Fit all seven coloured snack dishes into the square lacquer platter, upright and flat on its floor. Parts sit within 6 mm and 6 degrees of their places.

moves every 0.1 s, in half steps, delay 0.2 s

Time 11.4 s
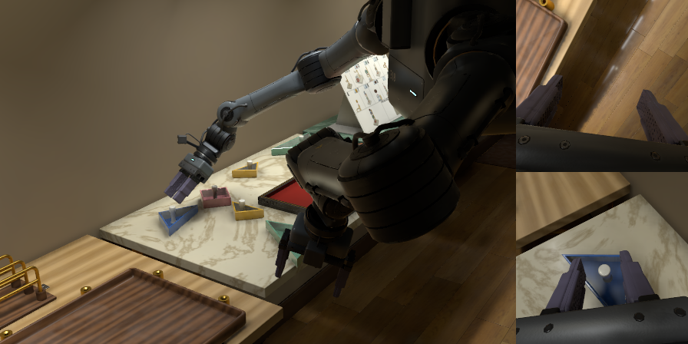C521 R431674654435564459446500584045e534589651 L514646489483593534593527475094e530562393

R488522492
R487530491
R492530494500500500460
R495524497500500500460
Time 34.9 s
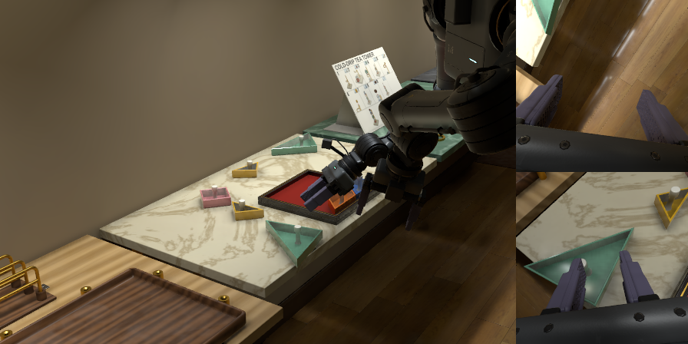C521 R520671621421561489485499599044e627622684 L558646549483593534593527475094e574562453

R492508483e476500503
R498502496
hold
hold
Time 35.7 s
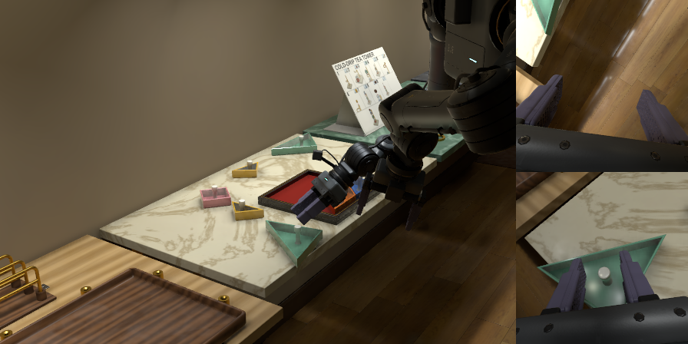C521 R515676614423561483478500598044e621623682 L558646549483593534593526475094e574562453

R496524499500500500460
R500516500500500500460
R500508500
R500502500500500500466
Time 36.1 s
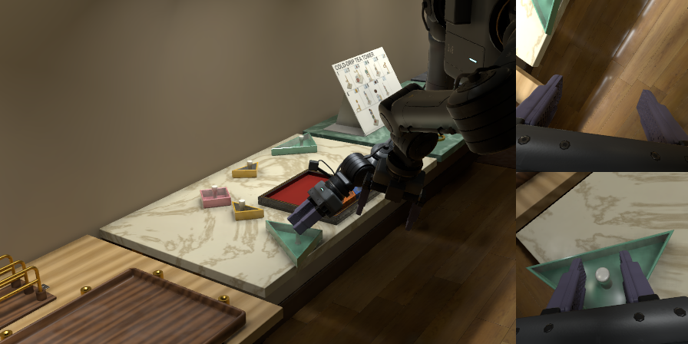C521 R513681614423561483478500598042e620624681 L558646549483593534593526475094e574562453

hold
hold
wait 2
R499478502
R499452502
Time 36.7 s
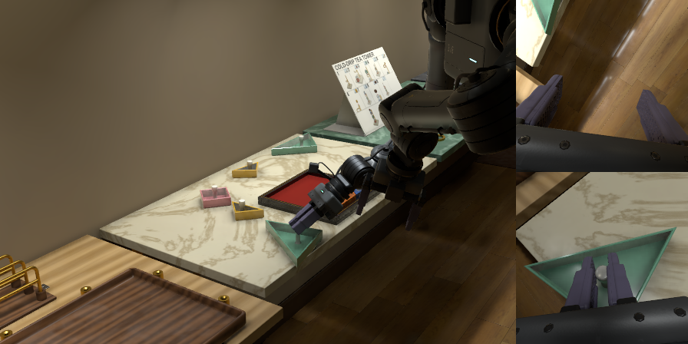C521 R513682614423561483478500598017e620624681 L558646549483593534593526475094e574562453

R501426510499496502500
R503418524499492502500e507472550
R508430553499484502500e507448584
R512450580499476502500
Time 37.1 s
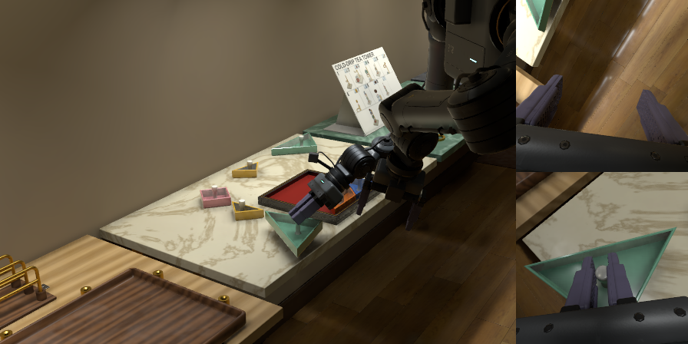C521 R514670615423561481476500597017e621620687 L558646549483593534593526475094e574562453

R515470596502472501500
R518486600502470501500
R519496599500468500500
R519500601500468500500
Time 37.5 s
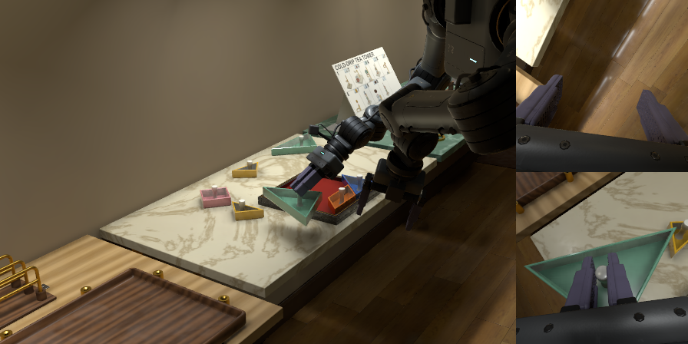C521 R517661635428560466457500590017e620599713 L558646549483593534593527475094e574562453

R518500603500470500500
R520502600500470500500
R517504590500472500500
R515510579502476501500
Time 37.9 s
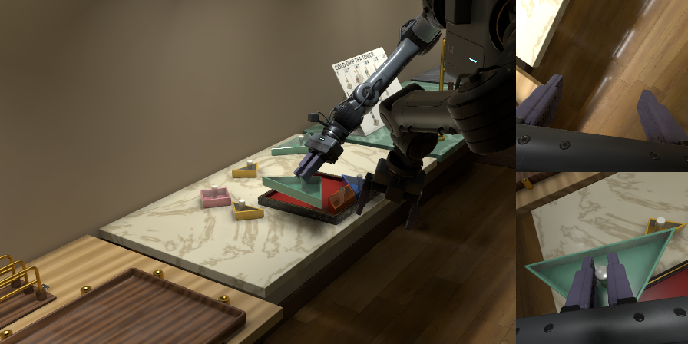C521 R522661655437561451439500579017e614572727 L558646549483593534593527475094e574562453

R510524554502484501500
R506536530500492500500
R503536509
R501526503
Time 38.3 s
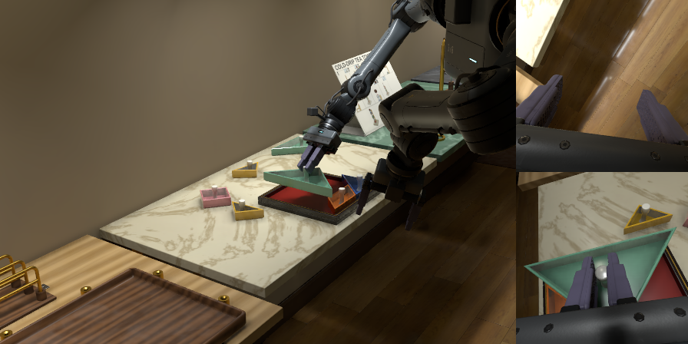C521 R525665670446561442427500568017e612568728 L558646549483593534593527475094e574562453

R500512500
hold
hold
hold
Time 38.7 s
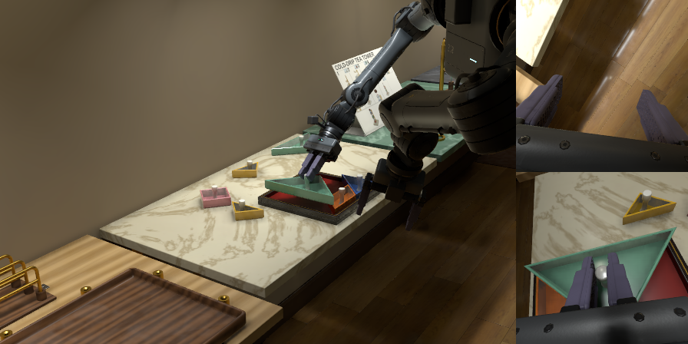C521 R525669670446561442427500568017e613572727 L558646549483593534593526475094e574562453

hold
hold
R498500499
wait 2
R499498502
